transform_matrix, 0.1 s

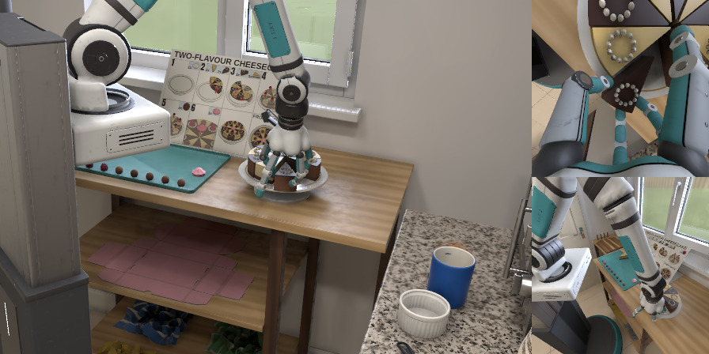R 509 -70 98, 14 17 -98, 54 -84 -7, 44, tips 0 -31 147, 97 -31 141, 19 26 147, -16 23 147, -97 -32 141. Base. Camera -438 -1146 727, 58 71 -41, 79 -61 6
matrix: 0.830 0.541 0.138 0.509 0.518 -0.839 0.168 -0.070 0.207 -0.067 -0.976 0.098; gripper: 0.044; thumb: 0.000 -0.031 0.147; index: 0.097 -0.031 0.141; middle: 0.019 0.026 0.147; ring: -0.016 0.023 0.147; little: -0.097 -0.032 0.141
base: 0.000 0.000 0.000

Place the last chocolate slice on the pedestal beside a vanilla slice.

matrix: 0.830 0.541 0.138 0.509 0.518 -0.839 0.168 -0.070 0.206 -0.067 -0.976 0.099; gripper: 0.052; thumb: 0.000 -0.034 0.146; middle: 0.022 0.029 0.146; ring: -0.019 0.026 0.147
